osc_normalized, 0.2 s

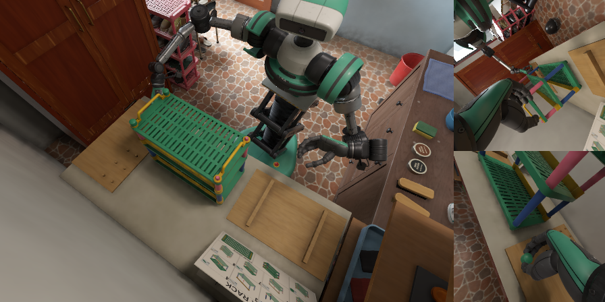R 539 -392 889, 1 0 -100, 71 70 1, 17, tips 15 31 124, 24 62 126, 6 62 125, -10 42 56, -22 42 51. L 418 299 1114, 91 -35 -22, 40 88 27, 34, tips 15 -22 124, 21 -71 125, 4 -71 125, -13 -72 121, -27 -74 109. Base. Camera 853 318 1820, -34 -31 -89, -68 73 1

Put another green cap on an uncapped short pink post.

[-0.205, 0.235, 0.154, 0.005, 0.003, 0.128, 0.97, 0.000, 0.006, 0.000, 0.000, 0.000, 0.000, 0.000, -0.007, -0.001, 0.000, 0.000, 0.000, 0.000, 0.000, 0.000, 0.000, 0.000, 0.000, 0.000, 0.000, 0.000, 0.30, 0.000, 0.000, 0.000, 0.000, 0.000, 0.000, 0.000, 0.000, 0.000, 0.000, 0.000, 0.000, 0.000, 0.000, 0.000, 0.000, 0.000, 0.000]
